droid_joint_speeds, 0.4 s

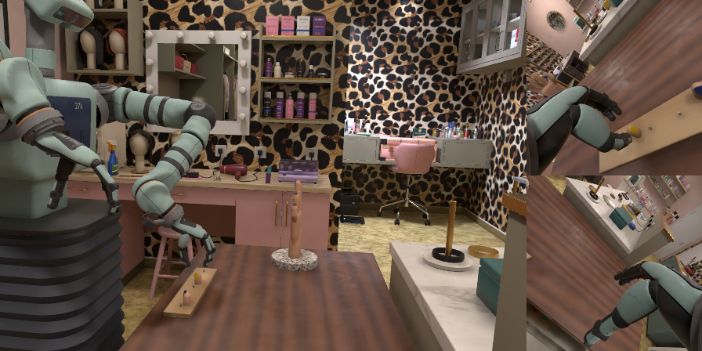R joints 13 146 -33 143 62 -14 84, 324 -367 291, 0 0 -100, 100 0 0, 81, tips 13 -10 103, 18 89 104, 3 90 105. L joints 91 16 -112 105 73 -99 170, 399 3 68, 7 2 -100, -97 -25 -7, 30, tips 12 -18 104, 20 -60 105, 5 -61 105. Torso joints 313. Base. Camera 669 -958 443, -11 98 -15, 99 12 3

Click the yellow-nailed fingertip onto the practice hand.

[0.00, 0.02, 0.00, 0.00, 0.01, 0.02, -0.01, 0.00, 0.000, 0.000, 0.000, 0.000, 0.000, 0.000, 0.000, 0.000, 0.000, -0.28, 0.01, 0.02, -0.15, -0.35, 0.08, -0.24, 0.63, 0.000, 0.000, 0.000, 0.000, 0.000, 0.000, 0.000, 0.000, 0.000, -0.002, 0.000, 0.000, 0.000]
